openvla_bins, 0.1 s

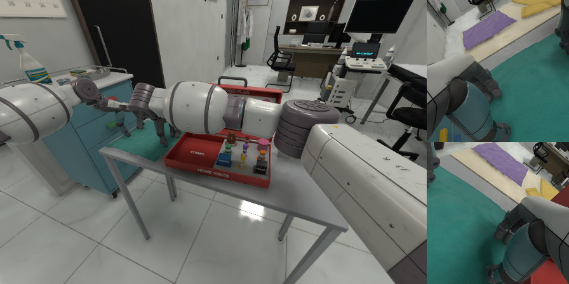R -191 -15 736, 0 80 59, 31 -56 76, 52, tips 21 22 153, 30 94 154, 6 94 155. L -377 -60 795, 11 81 57, -44 55 -71, 52, tips 21 -22 153, 30 -94 155, 6 -94 154. Base. Head -6 36. Camera 441, 0 -81 -59

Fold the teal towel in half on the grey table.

128 128 128 128 128 128 115 128 128 128 128 128 128 127 129 128 128 128 128 128 128 128 111 128 128 128 128 128 128 128 128 128 128 128 128 128 128
